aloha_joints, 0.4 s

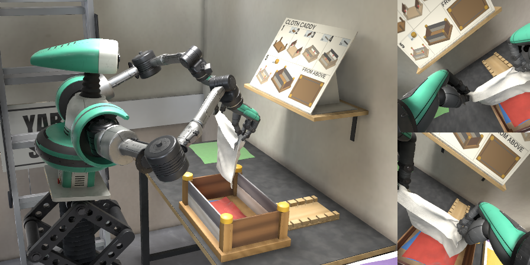R joints 106 74 -71 113 -94 82 -139, 489 -274 1127, -2 12 -99, 100 3 -2, 0, tips 18 41 122, 24 47 125, 6 44 123, -10 43 56, -22 42 51. L joints 121 7 -81 86 77 -94 81, 481 -108 1167, -1 -6 -100, -100 -3 1, 0, tips 14 -39 125, 24 -49 125, 7 -51 127, -10 -43 56, -22 -42 51. Torso joints 241. Base. Camera -215 -1569 1660, 37 87 -34, 92 -38 2
[2.112, 0.124, -1.420, 1.502, 1.346, -1.648, 1.407, 0.00, 0.014, -0.039, 0.125, 0.024, -0.049, 0.125, 0.007, -0.051, 0.127, -0.010, -0.043, 0.056, -0.022, -0.042, 0.051, 1.844, 1.298, -1.239, 1.980, -1.649, 1.427, -2.430, 0.00, 0.018, 0.041, 0.122, 0.024, 0.047, 0.125, 0.006, 0.044, 0.123, -0.010, 0.043, 0.056, -0.022, 0.042, 0.051, 0.241, 0.000, 0.000, 0.000]

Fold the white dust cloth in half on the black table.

[2.134, 0.006, -1.439, 1.424, 1.352, -1.639, 1.462, 0.00, 0.020, -0.083, 0.100, 0.017, -0.029, 0.115, 0.003, -0.029, 0.112, -0.011, -0.043, 0.056, -0.021, -0.042, 0.051, 1.825, 1.406, -1.228, 1.978, -1.601, 1.402, -2.543, 0.00, 0.020, 0.071, 0.105, 0.017, 0.028, 0.115, 0.004, 0.030, 0.113, -0.010, 0.043, 0.056, -0.021, 0.041, 0.051, 0.242, 0.000, 0.000, 0.000]
